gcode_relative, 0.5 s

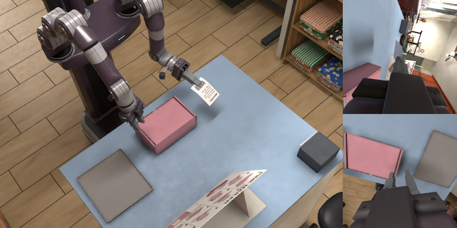R 545 -145 179, 17 9 -98, 42 -91 -1, 30. L 543 178 159, 94 19 -27, 26 6 96, 0. Base. Camera 1370 -549 1584, -46 32 -83, 65 76 -7

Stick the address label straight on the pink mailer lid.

T1 G91 G1 X17.6 Y23.0 Z-11.5 A-0.1 B-1.3 C9.0 S29.6
T2 G91 G1 X-13.6 Y-120.2 Z0.0 A0.4 B0.3 C-7.1 S0.0
